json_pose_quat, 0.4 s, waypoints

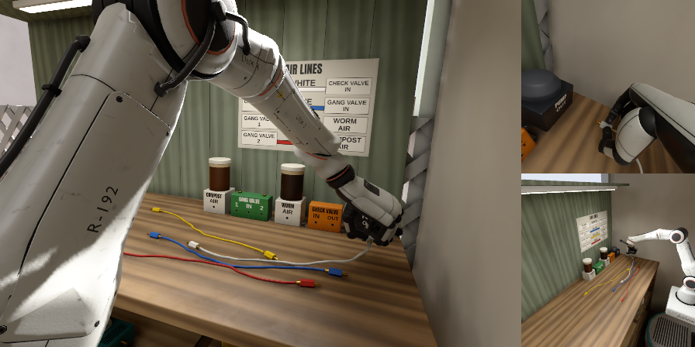R 701 -261 39, 28 -1 -96, 0 -100 1, 0, tips 24 50 154, 26 78 157, 10 64 89, -14 62 79, -32 59 72. Base. Camera 1 -210 329, 93 32 -19, 34 -94 4
{"arm": {"position": [0.701, -0.261, 0.039], "rotation": [0.004, 0.990, -0.001, 0.141], "gripper": 0.000, "thumb": [0.024, 0.050, 0.154], "index": [0.026, 0.078, 0.157], "middle": [0.010, 0.064, 0.089], "ring": [-0.014, 0.062, 0.079], "little": [-0.032, 0.059, 0.072]}, "base": [0.000, 0.000, 0.000]}

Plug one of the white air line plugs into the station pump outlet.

{"arm": {"position": [0.757, -0.261, 0.023], "rotation": [0.003, 0.991, 0.006, 0.131], "thumb": [0.026, 0.064, 0.148], "index": [0.029, 0.065, 0.149], "little": [-0.031, 0.059, 0.072]}}
